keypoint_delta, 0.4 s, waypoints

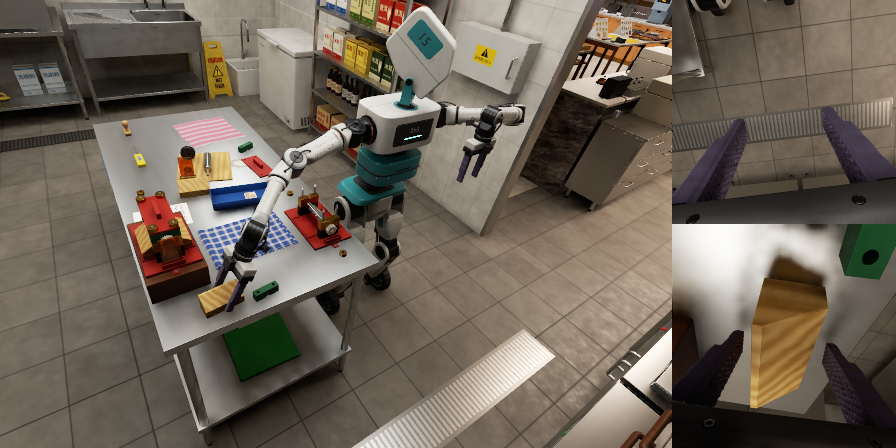R -270 975 766, -37 88 -29, 61 0 -79, 85. L 611 739 1270, 0 100 0, 83 0 55, 80. Base. Camera 1005, 6 63 77, 99 -10 0

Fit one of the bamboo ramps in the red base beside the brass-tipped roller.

R500500500525500468475500532 L500500500 B500500500
